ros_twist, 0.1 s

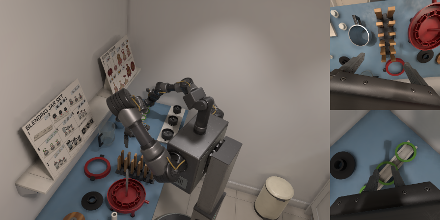R 726 -474 57, 49 -10 -87, -20 -98 0, 35. L 411 80 270, 0 0 -100, 0 100 0, 110. Base. Camera -281 976 1364, 39 -70 -60, -83 -55 10

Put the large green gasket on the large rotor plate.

right_twist: {linear: {x: 0.000, y: 0.000, z: 0.000}, angular: {x: 0.00, y: 0.00, z: 0.00}}
right_gripper: {position: 0.035}
left_twist: {linear: {x: 0.000, y: 0.000, z: 0.000}, angular: {x: 0.00, y: 0.00, z: 0.00}}
left_gripper: {position: 0.110}
cmd_vel: {linear: {x: 0.000, y: 0.000}, angular: {z: 0.00}}
